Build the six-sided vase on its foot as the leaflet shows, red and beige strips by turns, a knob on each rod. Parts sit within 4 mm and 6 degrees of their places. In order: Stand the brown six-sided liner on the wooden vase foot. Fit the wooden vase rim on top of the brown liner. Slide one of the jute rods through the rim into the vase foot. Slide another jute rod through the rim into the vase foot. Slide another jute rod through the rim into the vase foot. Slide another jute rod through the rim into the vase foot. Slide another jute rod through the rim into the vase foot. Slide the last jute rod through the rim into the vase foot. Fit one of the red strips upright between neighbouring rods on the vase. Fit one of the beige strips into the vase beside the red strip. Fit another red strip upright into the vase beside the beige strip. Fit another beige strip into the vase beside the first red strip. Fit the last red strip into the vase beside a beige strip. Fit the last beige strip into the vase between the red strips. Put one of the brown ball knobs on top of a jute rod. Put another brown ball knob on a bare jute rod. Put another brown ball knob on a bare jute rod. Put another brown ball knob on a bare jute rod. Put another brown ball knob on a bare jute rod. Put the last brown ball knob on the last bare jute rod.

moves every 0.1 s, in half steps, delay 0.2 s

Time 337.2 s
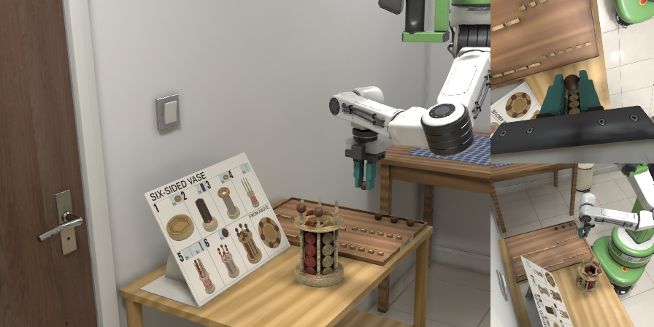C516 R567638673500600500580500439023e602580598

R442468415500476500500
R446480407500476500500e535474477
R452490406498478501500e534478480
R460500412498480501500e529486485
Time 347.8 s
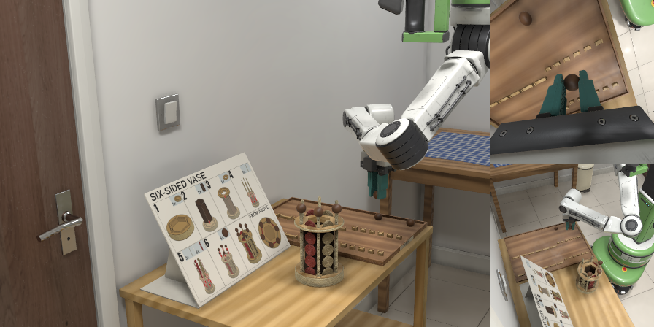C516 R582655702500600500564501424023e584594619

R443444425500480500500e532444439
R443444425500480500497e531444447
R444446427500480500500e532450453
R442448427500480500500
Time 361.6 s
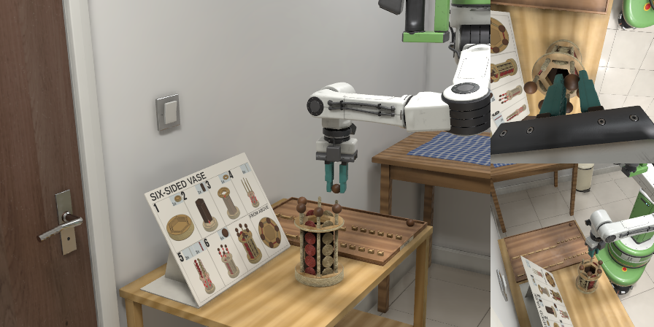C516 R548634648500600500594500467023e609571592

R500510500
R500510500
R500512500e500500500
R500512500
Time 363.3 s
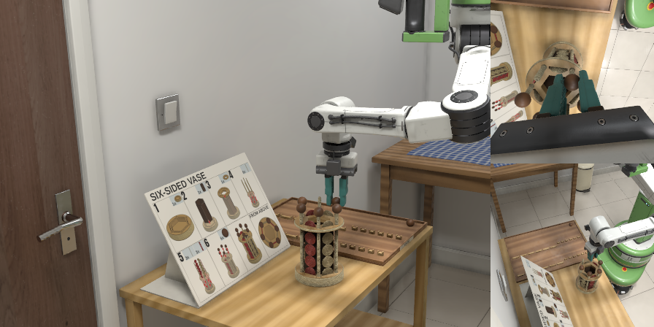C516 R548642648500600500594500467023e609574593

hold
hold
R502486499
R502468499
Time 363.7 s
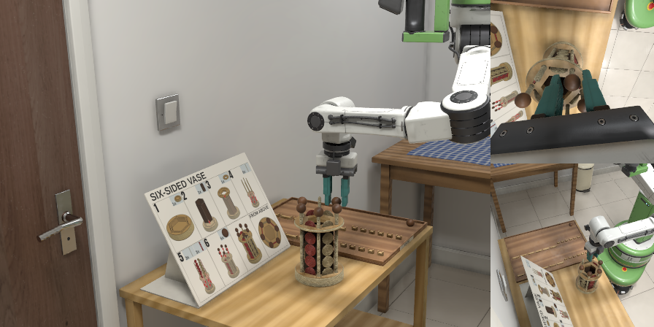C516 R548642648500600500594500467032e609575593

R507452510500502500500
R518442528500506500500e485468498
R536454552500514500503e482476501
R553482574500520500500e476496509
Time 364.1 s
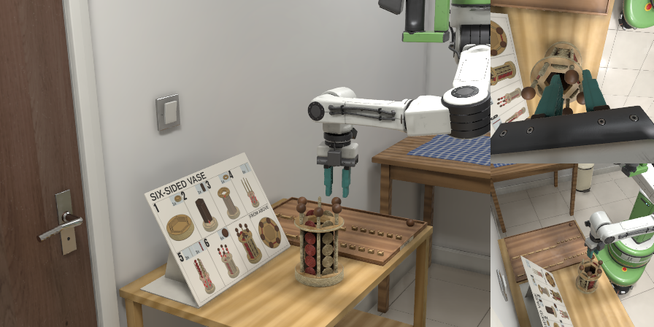C516 R550633651500600500594500465032e608570592

R563506588500522500500e468514518
R565518589500524500500e463524523
R568528584499524498500e460532528
R569536580499524498500e458538535
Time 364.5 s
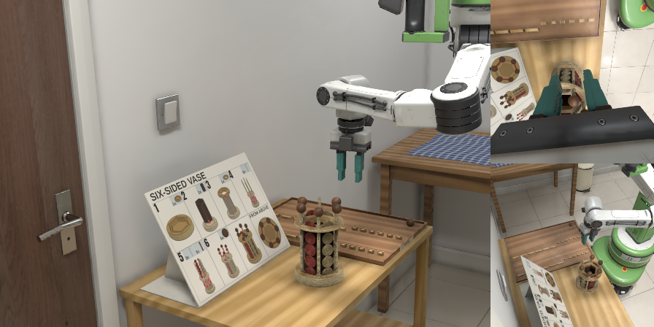C516 R562632668499600500587501451035e601572595

R570542578500524500500e459542539
R569546574502524499500e462546542
R569550572502522499500e462550550
R569554572500522500500
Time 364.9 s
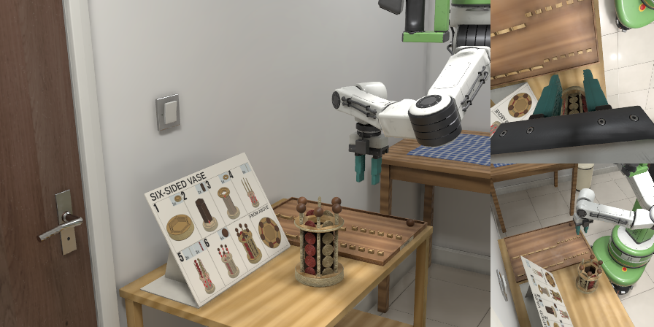C516 R577641685499600500577500436035e593580604

R570554571500524500500
R570552569500524500500
R570550569499524498500
R570552571501522498500
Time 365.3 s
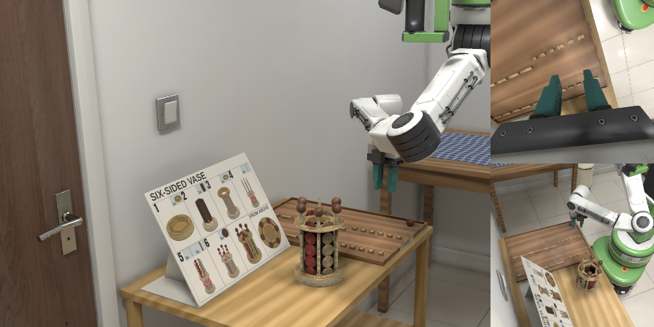C516 R590651698499600500566500425035e586590613

R568556570502522499500e481558585
R566558569500522500500
R556562559500520500500
R547564547500516500500
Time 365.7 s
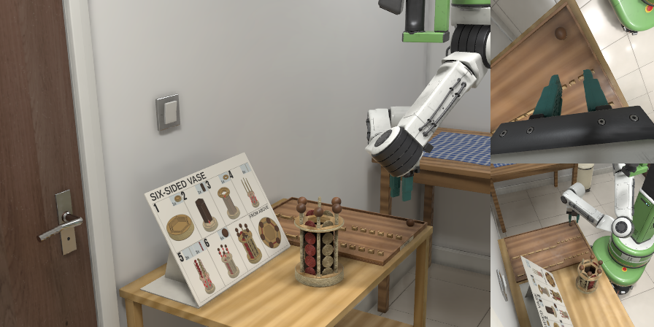C516 R606665715500600500551500414035e581606636

R531556528502510499500
R515542515502504499500
R504524505
hold
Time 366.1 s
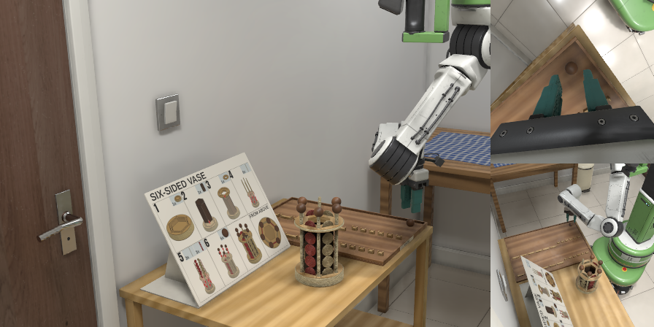C516 R613677722500600500544500410035e583613644

R500502500
hold
hold
hold
R500512500
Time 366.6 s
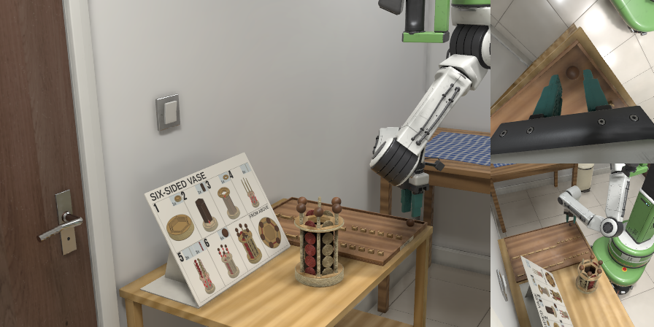C516 R613678722500600500544500410035e583613644

R499524498
R499530498
R499530498
R500526500
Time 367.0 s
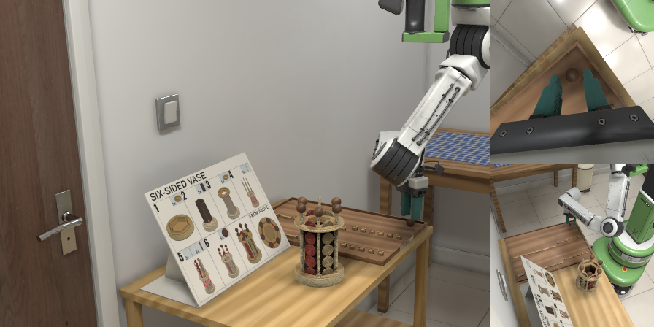C516 R613682722500600500544500410035e583614644

R500518500
R500510500
hold
hold
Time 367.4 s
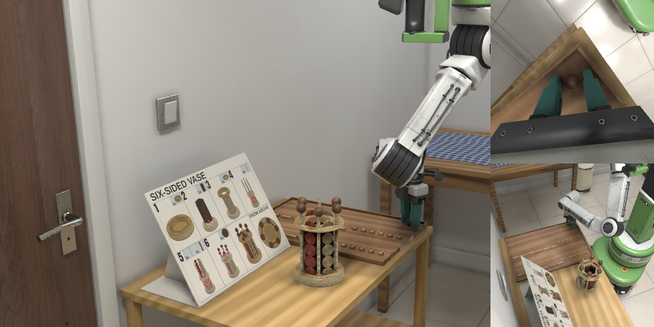C516 R613687722500600500544500410035e584615644

R500500500500500500497
hold
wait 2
R500498500500500500497
hold
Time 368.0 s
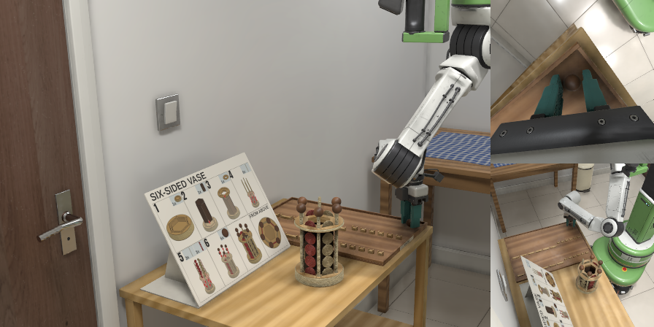C516 R613687722500600500544500410032e584615644

R500500500500500500497
hold
R500500500500500500497
hold
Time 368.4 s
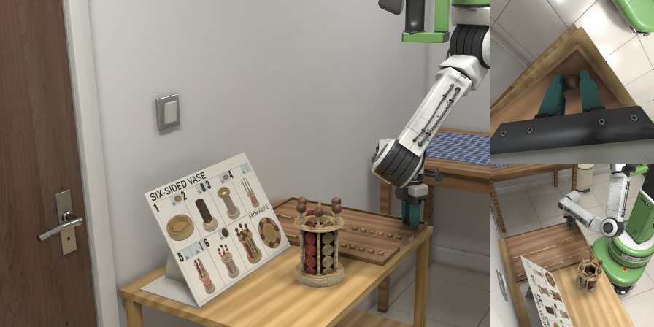C516 R613687722500600500544500410026e585615644

R500498500500500500497
hold
R500496500500500500497
R500482500
R499464498
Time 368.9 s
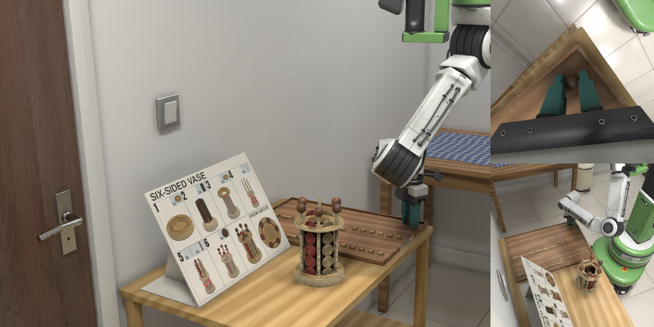C516 R613687722500600500544500410023e584615644

R490442488500494500500e486480487
R479428477500486500500
R462434461500476500500
R450444450500468500500
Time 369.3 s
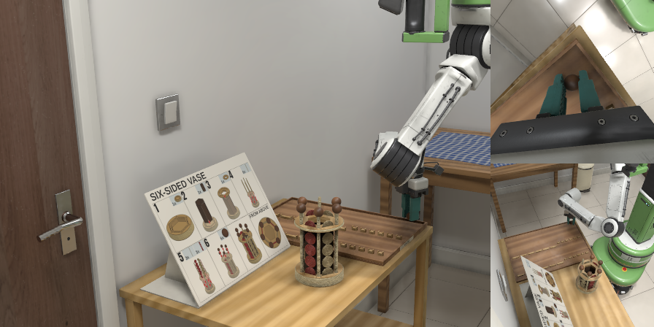C516 R611677720500600500546500411023e582611641

R444450443498464501500
R444454443498462501500
R444454443500462500500
R445454441500464500500
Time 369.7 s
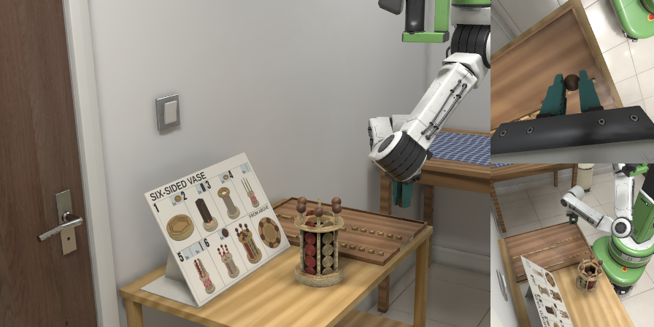C516 R601665709500600500566500425023e586603626

R445452441500464500500e528460440
R444454443500464500500e528460446
R444454443500464500500e530464452
R444454443498462501500e530468458
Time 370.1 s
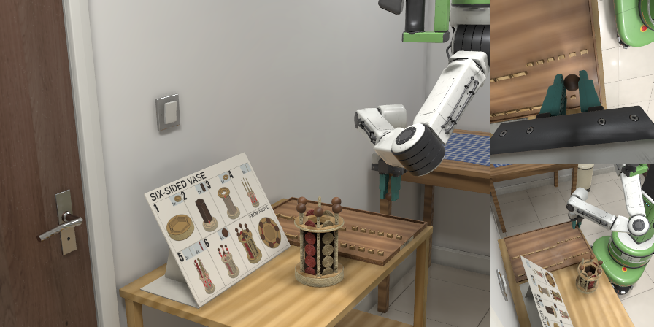C516 R591656698500600500582500443023e591597615

R444454443498462501500
R444452443500464500500
R444452441500464500500
R444454443500464500500
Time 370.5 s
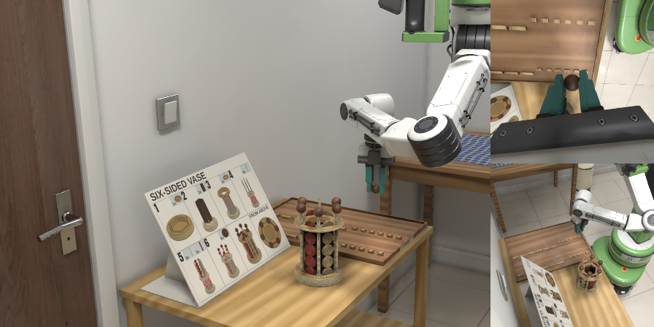C516 R577645685500600500596500471023e599589604

R442458444500464500500e516472477
R440460444500464500500
R437466447498464501500
R434474450498462501500
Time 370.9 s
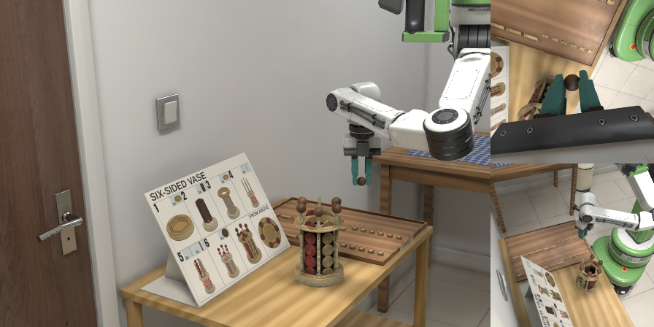C516 R565635672500600500600500497023e603583599

R430484453500462500500
R429490456501464502500e488488501
R431498464501468502500
R439502470498474501500
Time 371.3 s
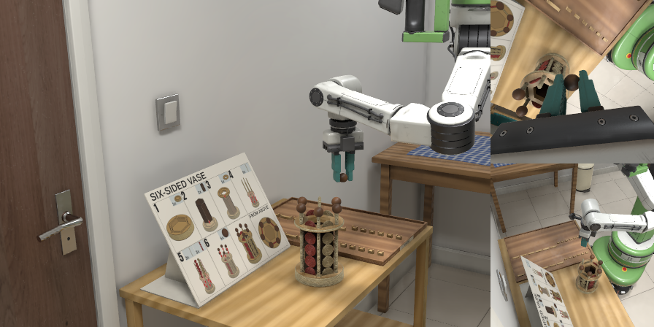C516 R550631662501600500597499525023e602581599

R457504479498480501500
R473502487501488502500
R486500494501494502500
hold
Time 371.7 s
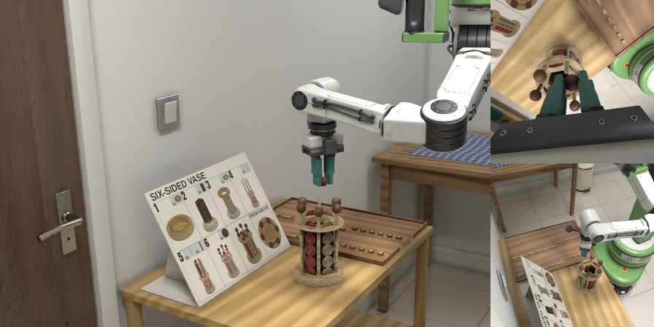C516 R539631656501600500591499541023e599580600

hold
R500500500
hold
hold
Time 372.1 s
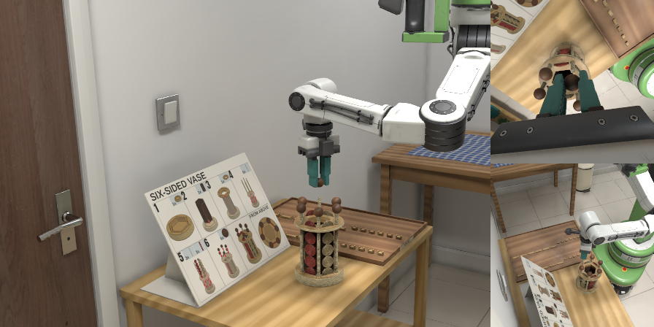C516 R537631656500600500590500543023e598581600

hold
R502504499
R502508499
R502512499
R501512502
R501510502
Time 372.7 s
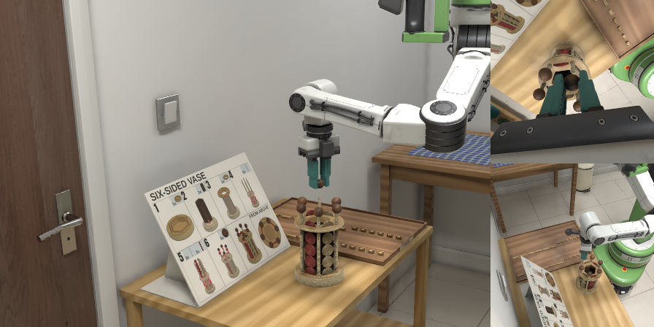C516 R538632656500600500590500543023e599582600

R502510501
R502510499
R500512500
R500512500
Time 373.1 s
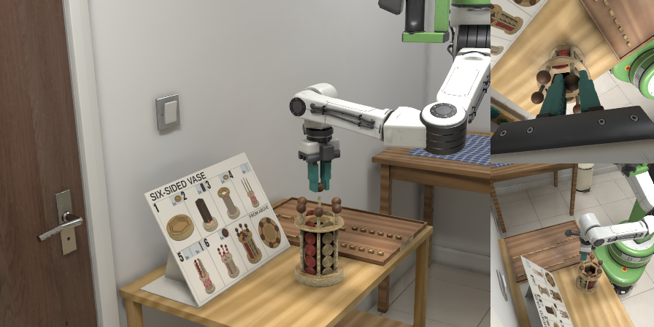C516 R538635656500600500590500543023e599583601

R500510500e500498500
R500510500
R500510500
R500512500
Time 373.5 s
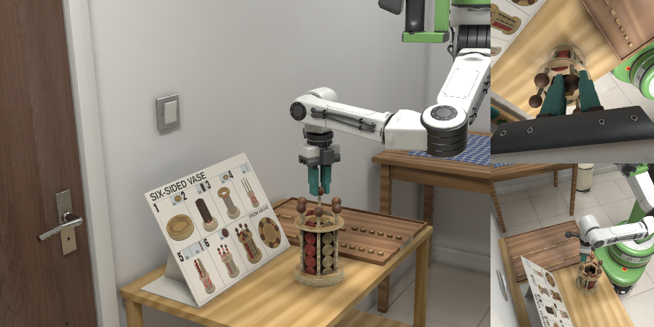C516 R538637656500600500590500543023e600583601

R500512500
R502512499
R502510499
R500508500
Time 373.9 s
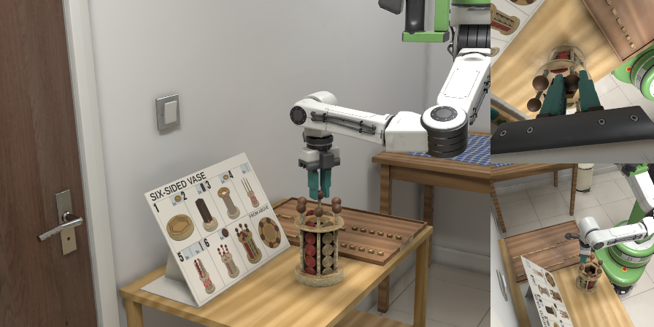C516 R538640656500600500590500543023e600585601

R500506500
hold
hold
hold
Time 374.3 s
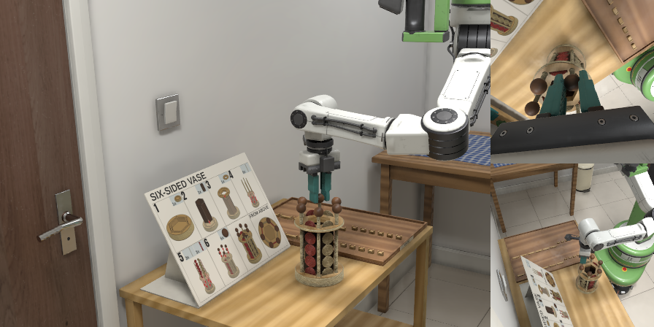C516 R538642656500600500590500543023e600586601

R500500500500500500509
hold
hold
hold
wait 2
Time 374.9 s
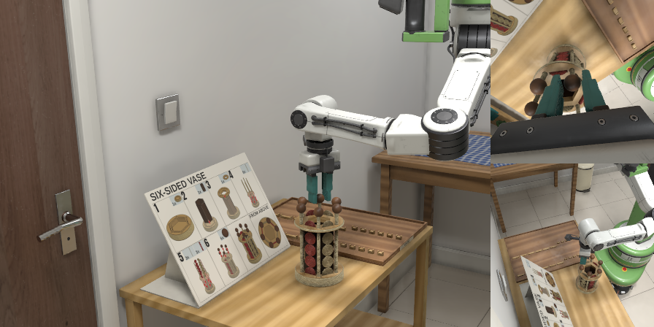C516 R538642656500600500590500543032e601586601

R500488500
R500470500
R502452491500500500540
R505440476500500500540e507464479
R512444449500500500540
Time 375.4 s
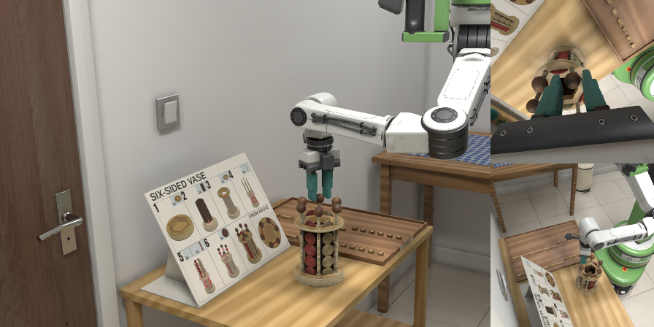C516 R538639656500600500590500543032e600585601

R518466418500500500540
R521484398500500500540
R523490393499500498540e570482467
R523490393499500498540e565480473
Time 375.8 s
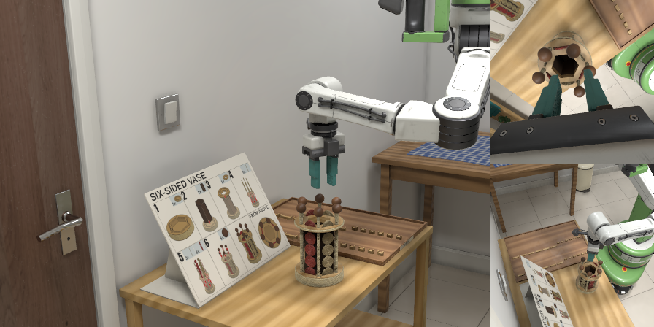C516 R541628642499600500590500543045e610578594

R521490394500500500535e562480478
R521490400e555482482
R520490409e546486487
R514492427e533488491
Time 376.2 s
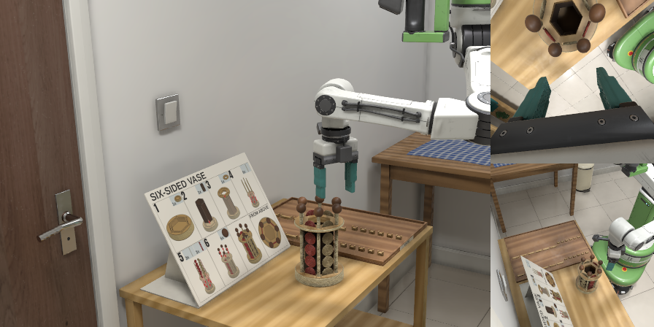C516 R545626622500600500590500543072e620575590

R509494452
R505496474
R503498489
hold
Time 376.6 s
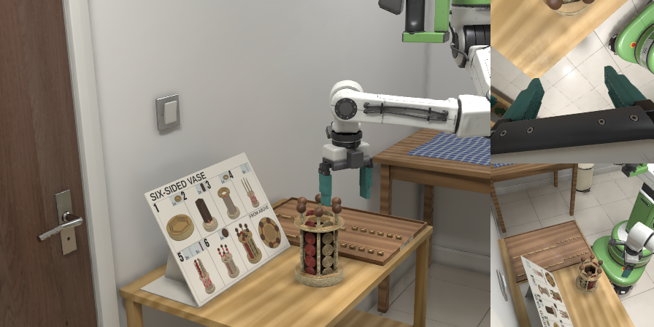C516 R548625606500600500590500543094e628572587

hold
hold
hold
hold
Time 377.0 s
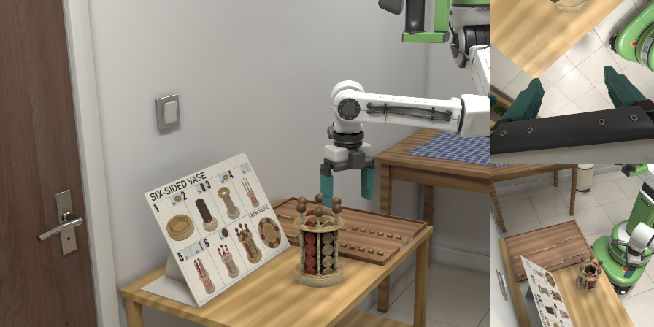C516 R548625605500600500590500543094e629572587

hold
hold
hold
hold
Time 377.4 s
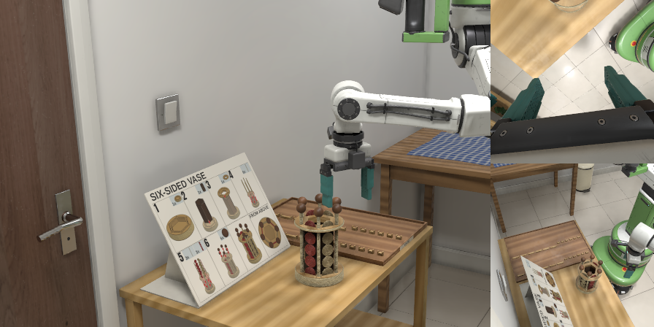C516 R548625605500600500590500543094e629572587

hold
hold
hold
hold
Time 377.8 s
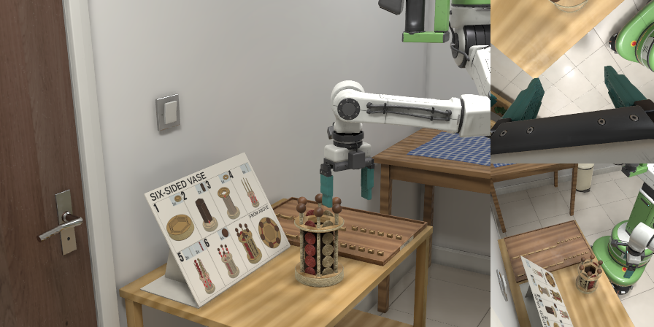C516 R548625605500600500590500543094e629572587

done
